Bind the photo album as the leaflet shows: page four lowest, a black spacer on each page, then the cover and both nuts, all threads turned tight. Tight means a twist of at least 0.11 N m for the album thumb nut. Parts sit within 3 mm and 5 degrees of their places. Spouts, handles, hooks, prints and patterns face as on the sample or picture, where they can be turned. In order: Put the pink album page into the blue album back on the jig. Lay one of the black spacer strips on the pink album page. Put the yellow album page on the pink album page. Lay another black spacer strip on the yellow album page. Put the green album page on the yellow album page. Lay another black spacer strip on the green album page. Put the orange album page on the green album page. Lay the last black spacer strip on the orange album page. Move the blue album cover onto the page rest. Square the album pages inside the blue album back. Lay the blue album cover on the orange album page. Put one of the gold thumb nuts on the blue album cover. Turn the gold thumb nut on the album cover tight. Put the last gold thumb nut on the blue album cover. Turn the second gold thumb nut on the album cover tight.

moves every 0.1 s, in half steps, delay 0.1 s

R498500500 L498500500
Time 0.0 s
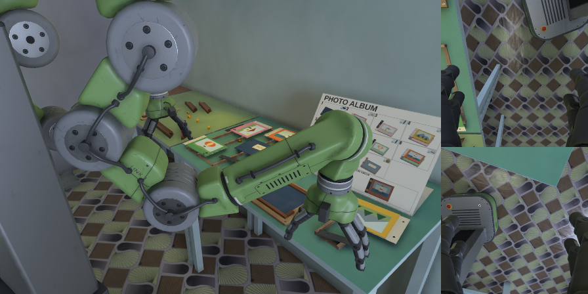C527 R548618362502600505582501442126t518426647i518574647m482574647r482426647e474580357 L451602462503600499416502446126t518574647i518426647m482426647r482574647e396567414

R498504498 L498504500
R500516498e500518500 L498516498e500518500
R500526500e500530500 L498528498e500530500
R498528500e500530500 L500530498e500530500
R498516500 L500514500
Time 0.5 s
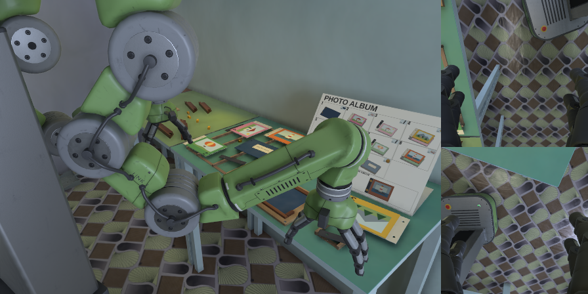C527 R548622362503600505582501442126t518426647i518574647m482574647r482426647e474584357 L451607462503600499416502446126t518574647i518426647m482426647r482574647e396571414

hold
hold
hold
R500498504500492498500t500502500i500499500m500499500r500501500 L491500507500502500500
R505498514502482496500t500507500i500493500m500493500r500507500 L484502520500506500500
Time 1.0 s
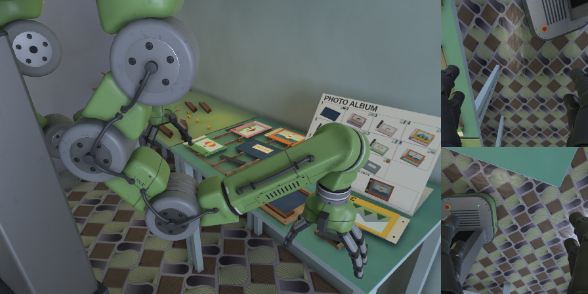C527 R548623362503600505582501443126t518426647i518574647m482574647r482426647e474585357 L451608462503600499416502446126t518574647i518426647m482426647r482574647e396572414

R511496527501466492500t500512500i500488500m500488500r500512500 L472504539500512500500e505506506
R516494541501448488500t500511500i500489500m500489500r500511500 L460504556502518500500e507506511
R524494554500430484500t500509499i500490499m500490499r500510499 L443508574502522500500e510504517
R529494563500418480500t500506500i500489500m500489500r500511500 L435510587502526502500e513498525
R531498569498412478500t500505500i500489500m500489500r500511500e506504501 L434514585502526502500e511500531
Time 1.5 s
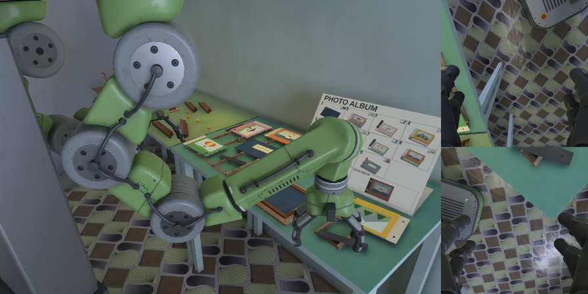C527 R553623372509599508598492483102t518441647i518559647m482559647r482441647e475587357 L441609476503600499409503458126t518574647i518426647m482426647r482574647e397573417

R529498567498414476500t500505500i500488500m500488500r500512500 L458508557502518502500
R518500542498446484500t500506500i500489500m500489500r500511500
R506498515499478494500t500508500i500489500m500489500r500511500 L496500500
Rt500508500i500488500m500488500r500512500
Rt500509500i500488500m500488500r500512500
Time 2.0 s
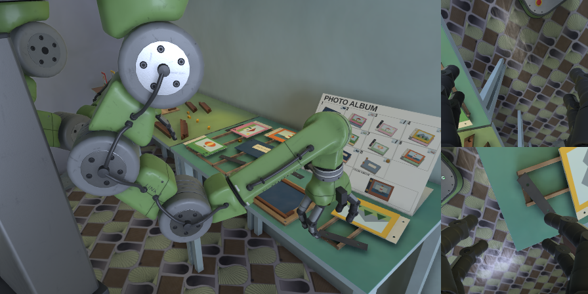C527 R558622384517598512593480532076t518450647i518542647m482542647r482458647e477587358 L434611485502600499405502468126t518574647i518426647m482426647r482574647e399573421

Rt500509500i500488500m500488500r500512500
Rt500509500i500488500m500488500r500512500
R498500498t500511500i500493500m500493500r500507500
Rt500512500i500494500m500494500r500506500
Rt500512500i500496500m500496500r500504500
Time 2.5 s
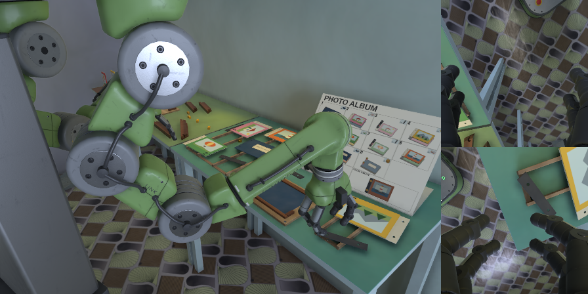C527 R558622383517598513593480531045t518465647i518527647m482527647r482473647e477587358 L434611485502600500405502468126t518574647i518426647m482426647r482574647e399573421

Rt500502500i500494499m500494499r500506499
Rt500510497i500482494m500482494r500518494
Rt500504500i500499500m500499500r500501500
Rt500509498i500492497m500492497r500508497
Rt500500502i500509503m500509503r500491503e500498500 Le502510504
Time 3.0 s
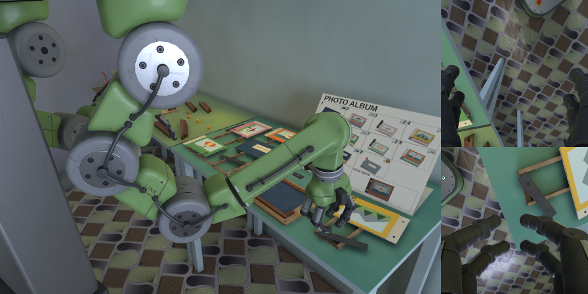C527 R557622383517598513593480531022t518477646i518516645m482516645r482484645e477587358 L434611485502600500405502468126t518574647i518426647m482426647r482574647e399573421

Rt500499501
R500498502500494496500 L494500505500502500500
R505496508499486494500 L489500513500506500500
R512498519499470488500 L477504531500510500500
R519498532496452482500 L465508546500514500500
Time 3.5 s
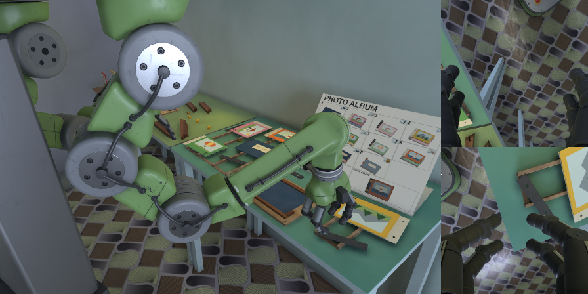C527 R558622384518597514590478537029t518477647i518523647m482523647r482477647e477587357 L433611487502600499404502471126t518574647i518426647m482426647r482574647e399574422

R527498545493434475500 L451512565502520500500
R532498553489422469500 L442516578502524500500
R536500559486416463500 L436522585502526502500
R536504561482414462500 L435526587502528502500
R538506558480416460500 L435530587502528502500
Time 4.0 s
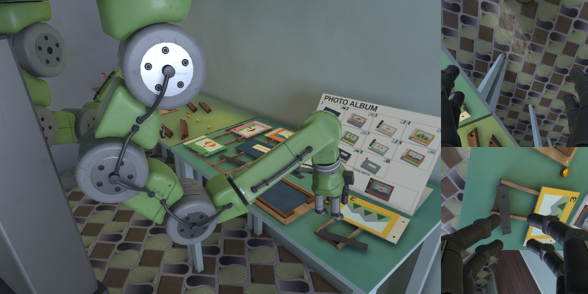C527 R567622398532592521541466585030t518477647i518523647m482523647r482477647e479590358 L419616506502600499401501490126t518574647i518426647m482426647r482574647e400574433

R538506558478416458500 L436532585502526502500
R536510559473418455500 L438536583502526502500
R536512559471420453500 L440538581504526502500
R538514558469424453500 L447536572504522502500
R538516556467426453500 L456530559504518502500
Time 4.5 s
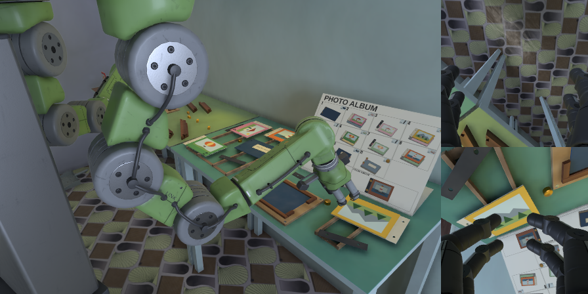C527 R577625414547583530463488592030t518477647i518523647m482523647r482477647e481592360 L403625527501600499401501514126t518574647i518426647m482426647r482574647e398574451

R533516551469436455500 L468522542502514500500
R528516541472448461500 L480514524502508500500
R519512528479462472500 L491506509
R512506515486476483500 L496500500
R507504505495488490500
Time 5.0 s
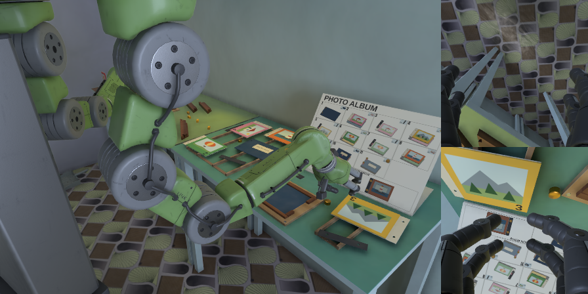C527 R584628426557574536427526563030t518477647i518523647m482523647r482477647e484594362 L396630536501600499402501522126t518574647i518426647m482426647r482574647e395573459

hold
R500500498
hold
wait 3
R500500496 L500496496
hold
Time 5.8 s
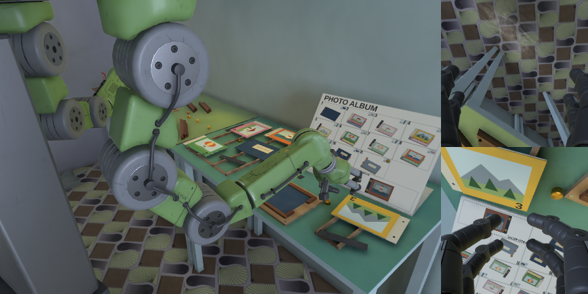C527 R585629427558573537425528560030t518477647i518523647m482523647r482477647e484595363 L397630536500600500402501522126t518574647i518426647m482426647r482574647e395573459

R500498496
hold
hold
B501501498
B505505491
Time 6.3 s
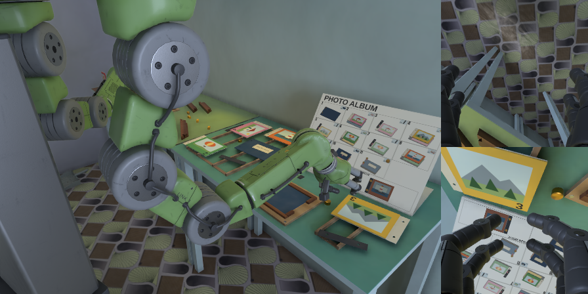C527 R585629426558573537425528560030t518477647i518523647m482523647r482477647e484595362 L397629535500600500402501522126t518574647i518426647m482426647r482574647e395573459

B513511478
B521518464
R499502506498500500500 B529523452
B536528442
R501500506 B541532433
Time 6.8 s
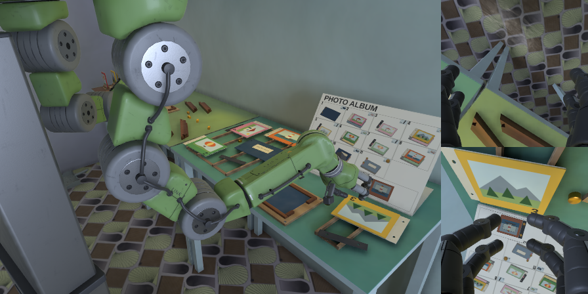C527 R589628419562573530433529568030t518477647i518523647m482523647r482477647e483595367 L415629549501600500406501533126t518574647i518426647m482426647r482574647e403573471

B545535427
B547536422
B549537420
B548537420
B546535424
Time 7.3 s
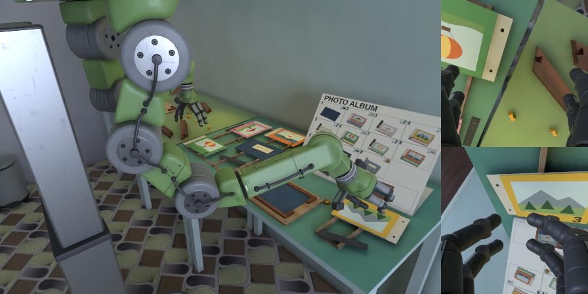C527 R598628404567573512454529584030t518477647i518523647m482523647r482477647e481595381 L464629576500600499418501557126t518574647i518426647m482426647r482574647e431573502

B543533430
B539530437
B532525447
B525520458
B517514471
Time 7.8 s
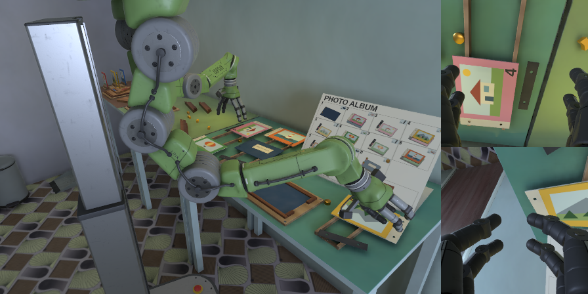C527 R602629389568573496474529592030t518477647i518523647m482523647r482477647e482595394 L511630587500600499433501574126t518574647i518426647m482426647r482574647e463573523

B509508484
hold
hold
hold
hold
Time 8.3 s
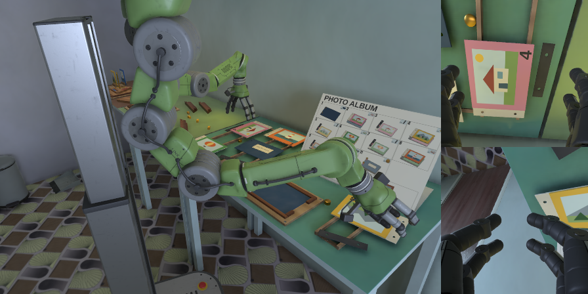C527 R601628385568573494478529593030t518477647i518523647m482523647r482477647e482595397 L518629587500600499436500577126t518574647i518426647m482426647r482574647e471573527

hold
hold
hold
hold
hold
